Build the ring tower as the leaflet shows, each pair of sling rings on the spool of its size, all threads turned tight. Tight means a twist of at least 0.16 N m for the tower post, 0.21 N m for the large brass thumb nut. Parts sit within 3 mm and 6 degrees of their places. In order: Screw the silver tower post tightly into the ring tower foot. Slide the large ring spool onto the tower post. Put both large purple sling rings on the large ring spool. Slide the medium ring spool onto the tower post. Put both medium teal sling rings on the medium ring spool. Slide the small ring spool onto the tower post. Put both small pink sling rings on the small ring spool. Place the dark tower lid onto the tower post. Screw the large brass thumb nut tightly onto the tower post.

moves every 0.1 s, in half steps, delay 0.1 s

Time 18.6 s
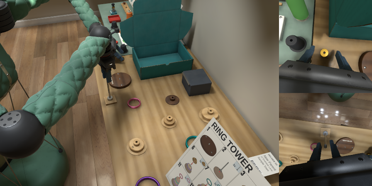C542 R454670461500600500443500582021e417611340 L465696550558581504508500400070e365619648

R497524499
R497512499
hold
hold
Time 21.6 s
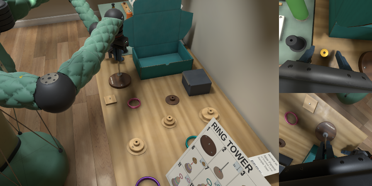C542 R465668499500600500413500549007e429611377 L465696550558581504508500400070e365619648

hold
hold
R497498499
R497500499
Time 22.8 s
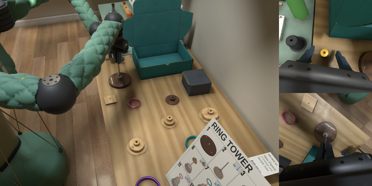C542 R464671499500600500413500549007e429613377 L465696550558581504508500400070e365619648

R497502499
R497500499
hold
hold
R497500499500528500500
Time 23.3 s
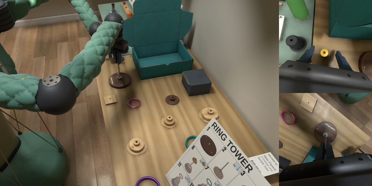C542 R464672499500600500413500549007e429613377 L465696550558581504508500400070e365619648

R497500499500558500500
R497500499500582500500
R497500499500600500500e501500510
R497500499500608500500 Le508500497
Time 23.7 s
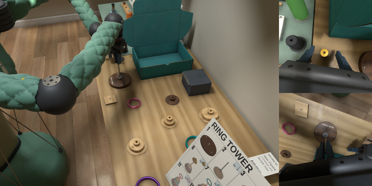C542 R464672499500600500436500577007e429613377 L465696550558581504508500400070e365619648

R497500499500610500500
R497502499500610500500
R497502499500610500500
R497502499500608500500
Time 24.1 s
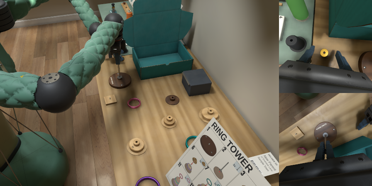C542 R464672499500600500512500599007e429611377 L465696550558581504508500400070e365618648

R497502499500608500500
R497502499500610500500
R497502497500606500500
R497502497500608500500
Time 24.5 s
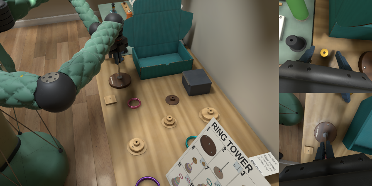C542 R464672499500600500580500560007e429611378 L465696550558581504508500400070e365619648

R497502499500608500500
R497502499500610500500
R497502499500608500500
R497502499500606500500
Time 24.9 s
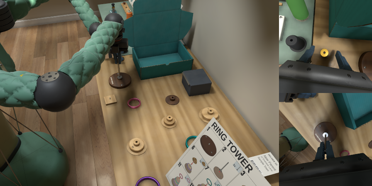C542 R464672499500600500598500483007e429610377 L465696550558581504508500400070e365619648

R497502499500606500500
R497502499500608500500
R497502497500608500500
R497502497500608500500
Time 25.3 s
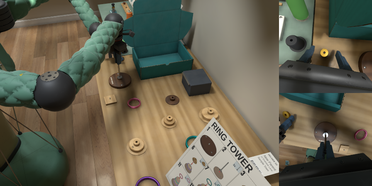C542 R464672499500600500556500417007e429609378 L465696550558581504508500400070e365619648

R497502499500610500500
R497502499500608500500
R497502499500610500500
R497502499500608500500
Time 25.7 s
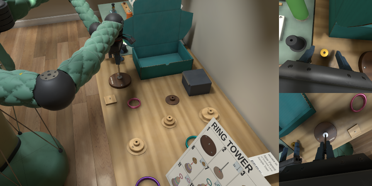C542 R464672499500600500479500402007e429609378 L465696550558581504508500400070e365619648

R497502499500610500500
R497502499500610500500
R497502499500604500500
R497502499500586500500
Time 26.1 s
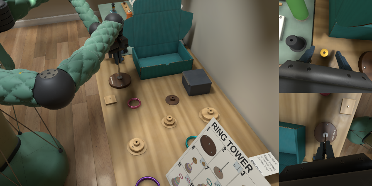C542 R464672499500600500414500449007e429608378 L465696550558581504508500400070e365619648

R497502499500566500500
R497502499500538500500
hold
hold
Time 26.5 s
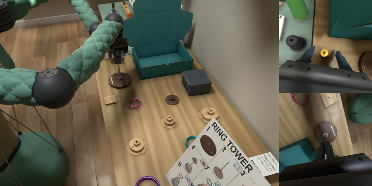C542 R464672499500600500400500495007e429607378 L465696550558581504508500400070e365619648

hold
R497496499
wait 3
R497500499500474500511
R497502499500444500500
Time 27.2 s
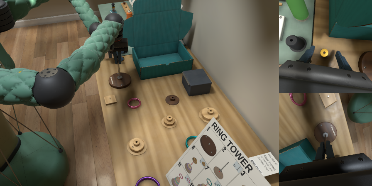C542 R464672499500600500400500494007e429607378 L465696550558581504508500400070e365619648

R497502499500418500500
R497498499500402500500
R497496497500396500500
R497496497500392500500
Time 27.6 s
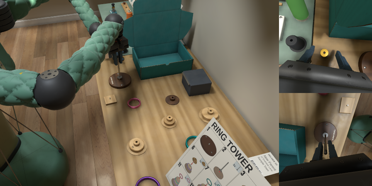C542 R464673499500600500424500435018e429608378 L465696550558581504508500400070e365619648

R497498499500392500500
R497498499502394499500
R497496499502392499500
R497496499500394500500
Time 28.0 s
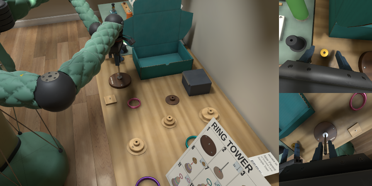C542 R464673499500600500495500400018e429610377 L465696550558581504508500400070e365619648

R497496499500394500500
R497498499500396500500
R497498499502392499500
R497498499502390499500
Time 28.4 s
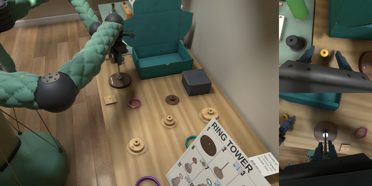C542 R464673499500600500568500427018e429611377 L465696550558581504508500400070e365619648

R497496499500392500500
R497496499500394500500
R497498499500396500500
R499498496500392500500
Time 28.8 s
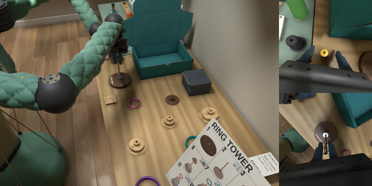C542 R464673499500600500600500499018e429612377 L465696550558581504508500400070e365619648

R497496499502392499500
R497496499502394499500
R497496499500394500500
R499496498499394498500
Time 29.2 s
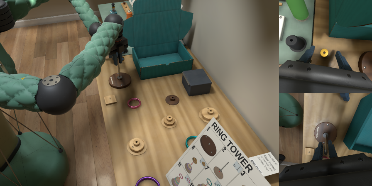C542 R464673499500600500570500571018e429613377 L465696550558581504508500400070e365619648

R497498499500390500500
R497498499500390500500
R497496499500394500500
R497496499500398500500
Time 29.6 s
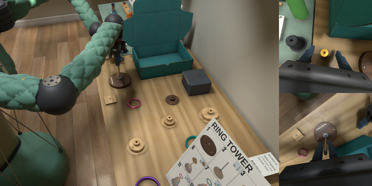C542 R464673499500600500496500600018e430613377 L465696550558581504508500400070e365619648

R497496499500412500500
R497496499502436499500
R497496499502466499500
R499498498500490500500
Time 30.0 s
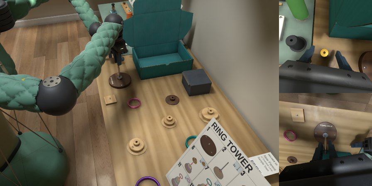C542 R464673499500600500442500581018e429614377 L465696550558581504508500400070e365619648

hold
R497496499
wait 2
R497498499500500500482
hold
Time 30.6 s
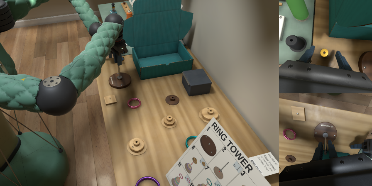C542 R464673499500600500441500580018e429614377 L465696550558581504508500400070e365619648

hold
hold
R497496499
hold
R497496499500514500500
